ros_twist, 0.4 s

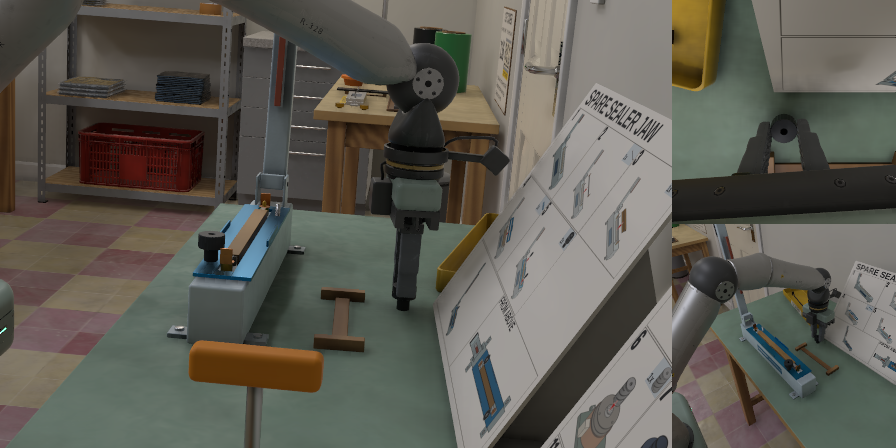R 636 28 33, 0 0 -100, 13 -99 0, 26. Base. Camera 624 -1091 360, -6 97 -23, 99 8 7

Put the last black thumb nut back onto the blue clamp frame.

twist: {linear: {x: -0.017, y: 0.014, z: 0.092}, angular: {x: 0.00, y: 0.00, z: 0.34}}
gripper: {position: 0.000}
cmd_vel: {linear: {x: 0.000, y: 0.000}, angular: {z: 0.000}}
